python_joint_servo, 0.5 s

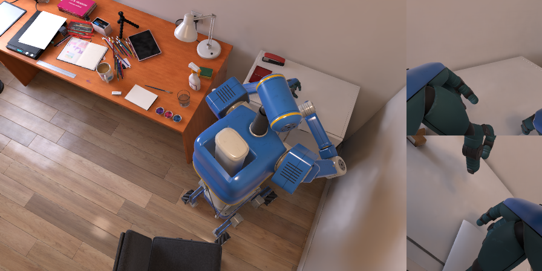R joints 44 28 -54 114 24 -91 49, 507 2 848, 0 -12 -99, 94 35 -4, 72, tips 15 -12 123, 16 106 123, 6 44 74. L joints 16 33 -22 130 17 -77 81, 541 109 917, 28 -55 -79, -91 -41 -3, 24, tips 15 -20 124, 15 -74 125, 6 -44 74. Torso joints 578. Base. Camera -474 -287 2389, 25 33 -91, 78 -63 -1
right.servo_j([0.771, 0.495, -0.935, 1.991, 0.415, -1.587, 0.858])
right.gripper.move(0.072)
right.move_thumb(0.015, -0.012, 0.123)
right.move_index(0.016, 0.106, 0.123)
right.move_middle(0.006, 0.044, 0.074)
left.servo_j([0.276, 0.578, -0.384, 2.260, 0.292, -1.352, 1.415])
left.gripper.move(0.024)
left.move_thumb(0.015, -0.020, 0.124)
left.move_index(0.015, -0.074, 0.125)
left.move_middle(0.006, -0.044, 0.074)
torso.move(0.578)
base.move(0.000, 0.000, 0.000)

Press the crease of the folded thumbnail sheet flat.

right.servo_j([0.775, 0.539, -0.901, 1.984, 0.514, -1.520, 0.758])
right.move_middle(0.006, 0.044, 0.075)
left.servo_j([0.262, 0.649, -0.508, 2.295, 0.152, -1.279, 1.521])
